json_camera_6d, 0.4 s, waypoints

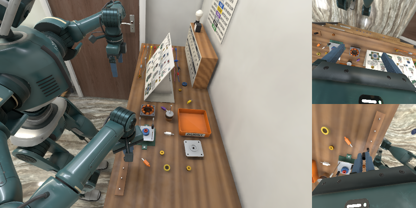R -108 187 604, -6 69 73, -88 30 -36, 10. L -178 -174 720, -7 69 72, 3 -72 69, 110. Base. Camera 687, 7 -69 -72
{"right": {"position": [-0.108, 0.187, 0.604], "rotation": [0.466, 0.662, -0.587, -0.883, 0.304, -0.359], "gripper": 0.010}, "left": {"position": [-0.178, -0.174, 0.720], "rotation": [-0.997, -0.069, -0.026, 0.032, -0.721, 0.692], "gripper": 0.110}, "base": [0.000, 0.000, 0.000]}

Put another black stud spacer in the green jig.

{"right": {"position": [-0.018, 0.070, 0.621], "rotation": [0.466, 0.662, -0.587, -0.883, 0.302, -0.360], "gripper": 0.000}, "left": {"position": [-0.178, -0.174, 0.720], "rotation": [-0.997, -0.069, -0.026, 0.032, -0.721, 0.693], "gripper": 0.110}, "base": [0.000, 0.000, 0.000]}
